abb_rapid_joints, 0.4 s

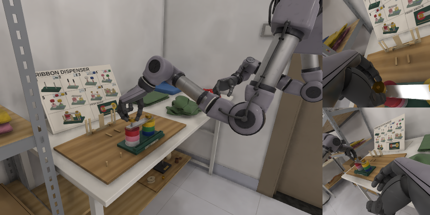R joints -26 -4 138 57 -84 8, 271 -42 175, -30 81 -50, 94 34 0, 29, tips 15 25 125, 22 69 126, 5 69 125, -13 70 122, -33 70 109. L joints 4 17 110 -2 -82 33, 485 401 139, 0 1 -100, -87 -49 0, 22, tips 15 -25 124, 22 -62 125, 5 -62 125, -12 -43 56, -28 -40 51. Torso joints 522. Base. Camera 17 890 437, 52 -78 -35, -82 -57 3
T_ROB_R: MoveAbsJ [-26.0,-4.4,138.1,57.5,-83.8,8.0], vmax, fine, tool0;
T_ROB_R: g_MoveTo 29.4;
T_ROB_R: Set_thumb [14.9,24.8,124.7];
T_ROB_R: Set_index [22.4,69.1,125.5];
T_ROB_R: Set_middle [5.0,69.2,125.1];
T_ROB_R: Set_ring [-12.8,70.0,121.8];
T_ROB_R: Set_little [-32.9,70.2,109.3];
T_ROB_L: MoveAbsJ [4.2,17.2,109.9,-2.4,-82.1,32.8], vmax, fine, tool0;
T_ROB_L: g_MoveTo 21.9;
T_ROB_L: Set_thumb [14.9,-24.9,124.4];
T_ROB_L: Set_index [21.8,-62.0,125.1];
T_ROB_L: Set_middle [5.0,-61.6,125.1];
T_ROB_L: Set_ring [-11.8,-42.7,55.8];
T_ROB_L: Set_little [-27.8,-40.4,50.7];
Set_torso [521.8];
Set_base [0.0,0.0,0.0];

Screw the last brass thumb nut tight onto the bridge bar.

T_ROB_R: MoveAbsJ [-26.0,-4.4,138.0,57.5,-83.8,8.0], vmax, fine, tool0;
T_ROB_R: Set_thumb [14.8,24.7,125.1];
T_ROB_R: Set_index [22.2,69.3,125.5];
T_ROB_R: Set_middle [5.0,68.4,124.8];
T_ROB_R: Set_ring [-13.2,70.1,121.8];
T_ROB_R: Set_little [-33.1,70.7,109.2];
T_ROB_L: MoveAbsJ [1.7,19.4,110.9,0.3,-77.4,36.4], vmax, fine, tool0;
T_ROB_L: g_MoveTo 7.1;
T_ROB_L: Set_thumb [15.9,-37.7,121.4];
T_ROB_L: Set_index [21.3,-55.7,123.4];
T_ROB_L: Set_middle [5.0,-55.6,122.3];
T_ROB_L: Set_ring [-11.6,-42.1,56.2];
T_ROB_L: Set_little [-27.5,-40.1,50.9];
Set_base [-0.1,0.1,0.0];
